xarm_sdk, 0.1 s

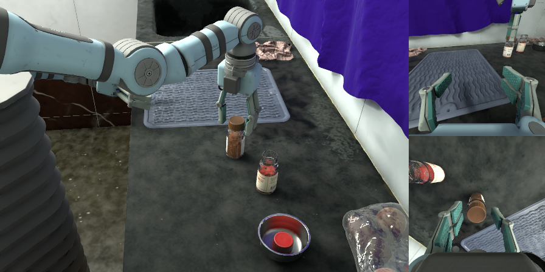R 517 -362 102, 0 0 -100, -17 98 0, 60. L 533 -70 61, 49 -85 -21, -86 -50 0, 100. Camera -118 -771 647, 62 49 -62, 62 -78 0
right.set_servo_cartesian([517.0, -361.6, 102.1, -179.9, 0.1, -170.1])
right.set_gripper_position(427)
left.set_servo_cartesian([533.0, -70.3, 61.2, -178.7, -77.9, -61.2])
left.set_gripper_position(707)

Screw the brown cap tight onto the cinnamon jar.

right.set_servo_cartesian([516.6, -361.4, 102.3, -179.9, 0.2, -170.0])
left.set_servo_cartesian([532.7, -70.1, 61.2, -178.7, -77.9, -61.0])
